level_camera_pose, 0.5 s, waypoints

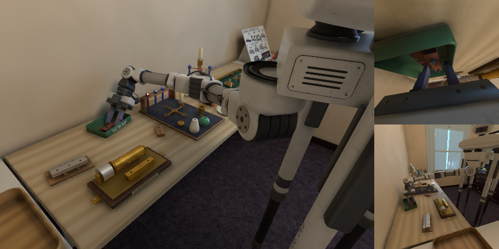R -300 520 819, -30 74 -60, 90 0 -44, 36. Base. Camera 1348, 2 54 84, 100 -5 0
R425630455470574440590500456036 B500500500

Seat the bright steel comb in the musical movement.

R424617449468575442588500452036
